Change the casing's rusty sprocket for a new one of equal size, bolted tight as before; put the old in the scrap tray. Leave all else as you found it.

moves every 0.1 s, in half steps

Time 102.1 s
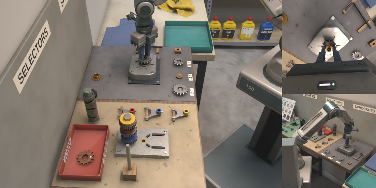C545 R501685492500600500562500579022e574578496

R500500500500422500500
R500500500500468500500
R500500500500494500500
R500500500500508500497
R500500500500550500506
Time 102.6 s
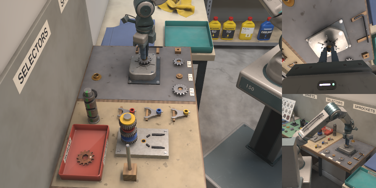C545 R501685492500600500545500589013e575579499

R500500500500596500500
R500500500500624500500
R500500500500630500500
R500500500500630500500
R499500499500628500500
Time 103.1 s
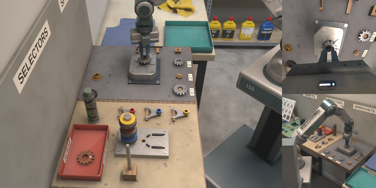C545 R501685492500600500599500515013e573575490

R499500499500628500500e491492464
R499500499499628499500
R499500499497630500500
R499500499499630501500
R499500499500630500500
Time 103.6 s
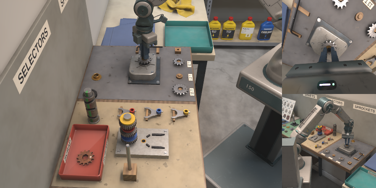C545 R501685492500600500547500412013e570573480

R497500500500628500500
R497500500500628500500
R497500500500628500500
R497500500499630501500
R497500500499630501500
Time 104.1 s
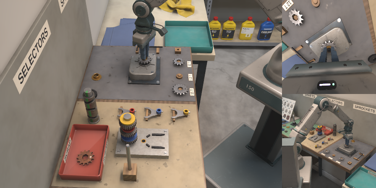C545 R501685492500600500451500413013e567573469

R499500501500630500500
R500500500500628500500
R500500500500628500500
R500500500499628501500
R500500500499630501500
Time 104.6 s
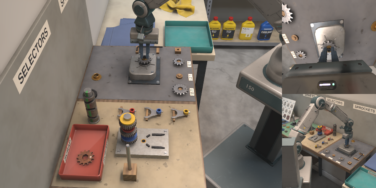C545 R501685492500600500400500506013e564575459

R500500500500630500500
R500500500499630499500e487514463
R500500500499628499500
R500500500500628500500
R500500500500630500500
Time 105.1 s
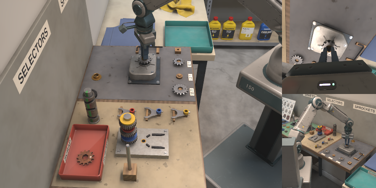C545 R501685492500600500473500596013e561579449

R500500500500630500500
R500500500500620500500
R500500500500580500500
hold
hold
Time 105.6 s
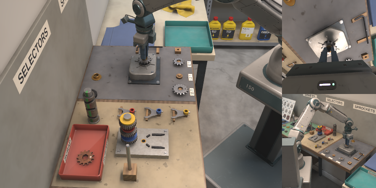C545 R501685492500600500541500591012e559583442

hold
hold
R501502499500500500512
hold
R500500500
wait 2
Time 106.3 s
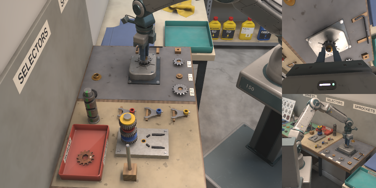C545 R501685492500600500541500591024e559583442

R500494500
R500488503499500499491
R504480516496496501500
R507480534490492504500
R512488560480488505500
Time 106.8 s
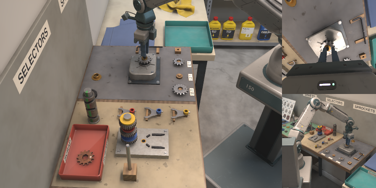C545 R502682495499600497539503592015e560581445

R516500584474482505500
R518512604470478506500
R522516611467476509500
R523516613464476509500
R525518611464476509500
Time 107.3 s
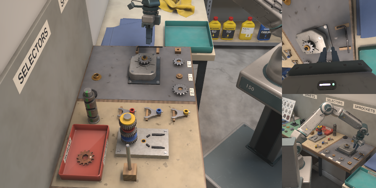C545 R506684516496596474523526594015e557587475

R521522598469478507500
R518526584473480506500
R512530551480486505500
R509534524487492504500
R503528500494496503500
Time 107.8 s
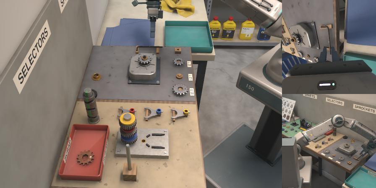C545 R511691537497587451505550587015e558603500

R502522493
hold
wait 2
R500500500
hold
R500504497
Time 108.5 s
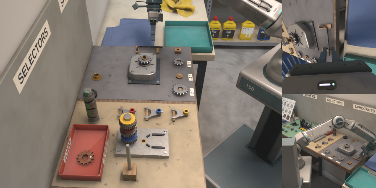C545 R511694536497587450504550586015e557605500

R499510493
R498520486
R498532480
R499534479
R498528483
